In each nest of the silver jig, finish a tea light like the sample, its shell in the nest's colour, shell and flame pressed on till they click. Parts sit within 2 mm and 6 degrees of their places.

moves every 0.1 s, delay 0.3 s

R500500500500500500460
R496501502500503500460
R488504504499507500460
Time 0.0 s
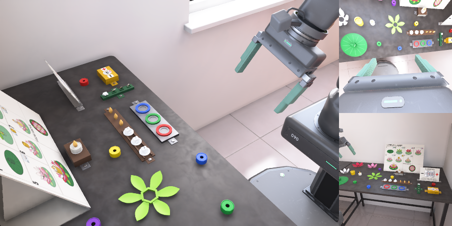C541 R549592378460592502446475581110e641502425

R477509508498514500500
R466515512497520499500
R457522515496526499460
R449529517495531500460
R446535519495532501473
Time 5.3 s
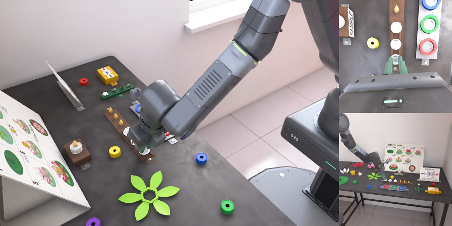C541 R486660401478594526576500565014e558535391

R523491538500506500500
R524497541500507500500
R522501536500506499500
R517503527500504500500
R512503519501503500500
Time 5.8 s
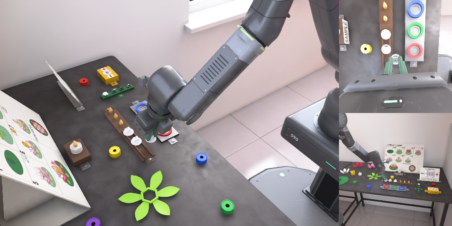C541 R490656409478594526578501562014e563529397

R507501509
R503500503
hold
hold
R502502497
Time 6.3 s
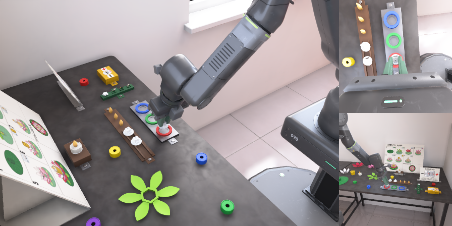C541 R499656424481594528583500555014e564527404

R502505495
R502506497
R501505499
R501505500
R501504500
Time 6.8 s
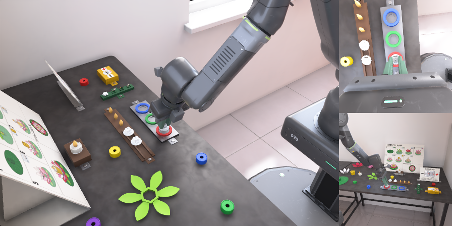C541 R500658423481594529583500555014e563528403

hold
R501500500
hold
hold
R501499500500500500512
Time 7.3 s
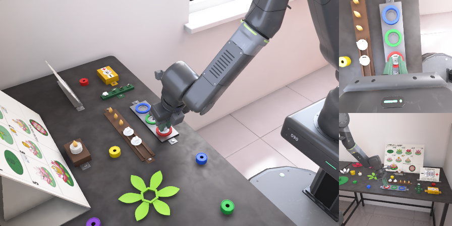C541 R500660423481594528583500555014e561529403

hold
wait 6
R500491499
R496482497500499500503
R483480487500495501500
R470484478500491501500
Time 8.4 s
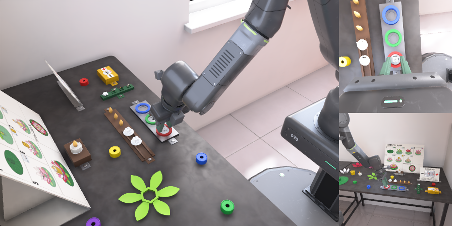C541 R500660423481594528583500555026e561529403

R465491475500490500500
R468498478500491500500
R476502483500493500500
R484502489500495501500
R492500494
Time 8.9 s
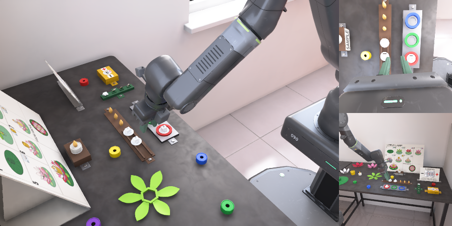C541 R486653414478594526576500565029e562529400

hold
R501499500500500500500
hold
R501501501
R500508502
R498514503
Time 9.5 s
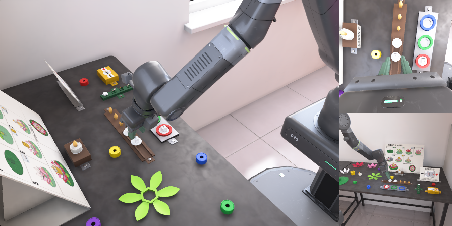C541 R480654410476594524572501570029e559533397

R498515503
R499511502
R500505501
hold
hold
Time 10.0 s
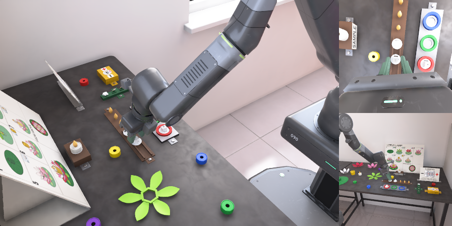C541 R479659411476594524572500570029e556536397

R501499500501500500480
hold
hold
hold
hold
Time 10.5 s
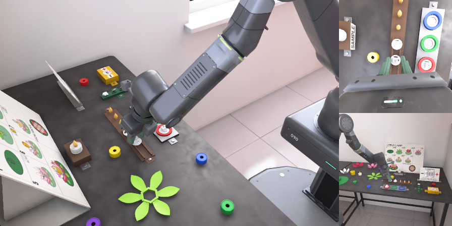C541 R479660411476594525572500570029e555537397

hold
R503492504
R506485512
R512486529499504500500
R518491543500508500500
R520497546500509500500
R518501541500509500500
